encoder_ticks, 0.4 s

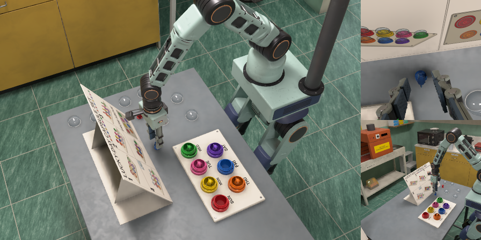R joints -11 39 -14 116 20 28 -26, 462 -9 855, -1 1 -100, 13 -99 -1, 40. Torso joints 398. Base. Camera 786 894 2160, -27 -57 -78, -90 43 0
1928,2494,1885,3365,2279,2365,1753,40,398,0,0,2048

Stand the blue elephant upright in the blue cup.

1935,2508,1894,3364,2284,2349,1747,40,398,0,0,2048
